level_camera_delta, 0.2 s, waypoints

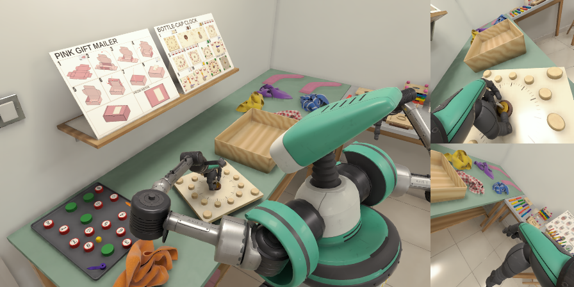R 662 616 1051, -2 100 0, 17 1 99, 96, tips 15 -12 123, 21 106 124, 4 106 125, -13 107 122, -28 104 102. L 10 781 888, 20 98 -8, -34 0 -94, 18, tips 17 -24 106, 17 -70 108, 7 -43 73, -10 -41 65, -21 -39 59. Base. Camera 824, 0 55 84, 100 -1 0

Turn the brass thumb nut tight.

R500501500t500500500 L500501500500492500501t500500500m500500500r500501501l500500500 B500500500
